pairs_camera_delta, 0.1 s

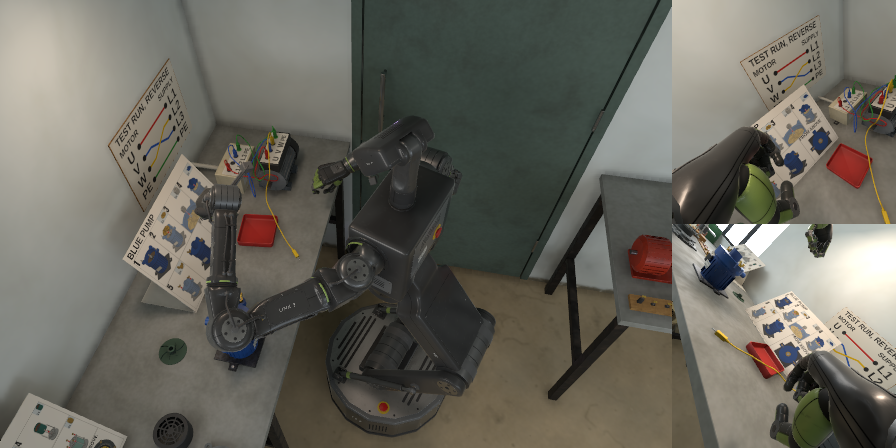R -56 -107 1755, -46 58 67, -79 8 -61, 8, tips 17 31 106, 18 64 108, 7 43 74, -10 41 66, -22 39 59. L -301 -33 1360, 17 40 90, 85 41 -35, 11, tips 18 -29 106, 18 -65 108, 6 -44 74, -10 -40 66, -21 -39 59. Base. Camera 2220, -3 -61 -80

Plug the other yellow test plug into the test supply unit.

R: position x=+0 y=+0 z=+0 rotation rx=-0.1 ry=-0.1 rz=+0.1 grip=+1 thumb thumb_x=+0 thumb_y=+0 thumb_z=+0 index index_x=+0 index_y=+0 index_z=+0 middle middle_x=+0 middle_y=+0 middle_z=+0 ring ring_x=+0 ring_y=+0 ring_z=-1 little little_x=+0 little_y=+0 little_z=+0 | L: position x=+0 y=+0 z=+0 rotation rx=-0.1 ry=-0.1 rz=+0.0 grip=+1 thumb thumb_x=+0 thumb_y=+0 thumb_z=+0 index index_x=+0 index_y=+0 index_z=+0 middle middle_x=+0 middle_y=+0 middle_z=+0 ring ring_x=+0 ring_y=+0 ring_z=+0 little little_x=+1 little_y=+0 little_z=+0 | base forward=+5 left=+13 turn_left=+4.0
